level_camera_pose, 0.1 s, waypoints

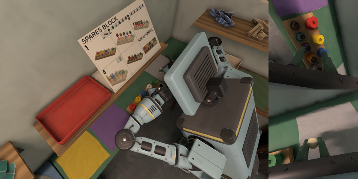R 172 908 764, -46 77 44, 68 -1 73, 26. L 33 858 458, -42 85 31, -19 -42 89, 48. Base. Camera 969, -5 84 54, 100 6 0
R543727441454577544568499573026 L508714365458585531481458589048 B500500500

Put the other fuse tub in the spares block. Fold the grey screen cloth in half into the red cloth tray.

R543723428459579545574500568015 L504714360459586531463453580052
